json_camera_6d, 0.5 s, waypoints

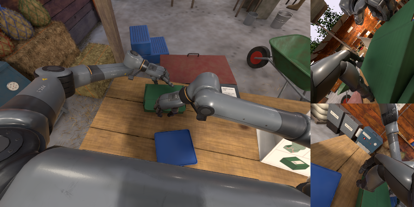R 44 46 535, -5 51 86, -99 -14 3, 20, tips 17 29 123, 25 65 125, 6 65 124, -14 66 121. L 54 -115 691, 51 46 73, -79 -10 61, 69, tips 16 13 122, 29 -102 125, 6 -43 75, -13 -40 67. Base. Head 9 59. Camera 635, 0 -51 -86
{"right": {"position": [0.044, 0.046, 0.535], "rotation": [-0.139, 0.846, -0.515, -0.989, -0.145, 0.029], "gripper": 0.020, "thumb": [0.017, 0.029, 0.123], "index": [0.025, 0.065, 0.125], "middle": [0.006, 0.065, 0.124], "ring": [-0.014, 0.066, 0.121]}, "left": {"position": [0.054, -0.115, 0.691], "rotation": [-0.351, 0.884, -0.308, -0.788, -0.102, 0.607], "gripper": 0.069, "thumb": [0.016, 0.013, 0.122], "index": [0.029, -0.102, 0.125], "middle": [0.006, -0.043, 0.075], "ring": [-0.013, -0.040, 0.067]}, "base": [0.000, 0.000, 0.000], "head": [0.153, 1.030]}

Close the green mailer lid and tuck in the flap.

{"right": {"position": [0.044, 0.047, 0.535], "rotation": [-0.139, 0.845, -0.516, -0.989, -0.145, 0.029], "gripper": 0.020, "thumb": [0.017, 0.028, 0.123], "index": [0.025, 0.065, 0.125], "middle": [0.006, 0.066, 0.125], "ring": [-0.014, 0.065, 0.121]}, "left": {"position": [0.058, -0.104, 0.704], "rotation": [-0.349, 0.886, -0.306, -0.789, -0.102, 0.605], "gripper": 0.069, "thumb": [0.019, 0.012, 0.123], "index": [0.029, -0.105, 0.123], "middle": [0.006, -0.043, 0.075], "ring": [-0.013, -0.040, 0.067]}, "base": [0.000, 0.000, 0.000], "head": [0.153, 1.030]}
